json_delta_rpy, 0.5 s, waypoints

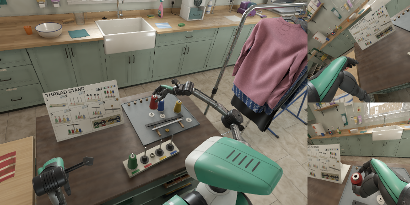R 673 -90 226, 17 69 -70, 97 -23 1, 22, tips 15 21 124, 15 70 125, 7 45 63, -10 43 56, -22 42 51. L 416 502 294, 0 0 -100, -100 0 0, 96, tips 15 12 123, 21 -106 124, 4 -106 125, -13 -107 122, -28 -104 102. Base. Camera 16 449 975, 57 -46 -68, -57 -82 8

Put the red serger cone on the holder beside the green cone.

{"right": {"position": {"x": -124.6, "y": 137.7, "z": 28.3}, "rotation": {"roll": 0.0, "pitch": 0.3, "yaw": 33.7}, "grip": 0.07, "thumb": {"thumb_x": 2.2, "thumb_y": 18.3, "thumb_z": -4.0}, "index": {"index_x": 2.3, "index_y": -17.5, "index_z": -4.7}, "middle": {"middle_x": 0.0, "middle_y": -0.8, "middle_z": 0.5}, "ring": {"ring_x": -0.1, "ring_y": 0.3, "ring_z": -0.2}, "little": {"little_x": 0.4, "little_y": 0.0, "little_z": 0.0}}, "left": {"position": {"x": 0.0, "y": 0.1, "z": 0.0}}, "base": {"forward": -0.1, "left": 0.0, "turn_left": 0.0}}
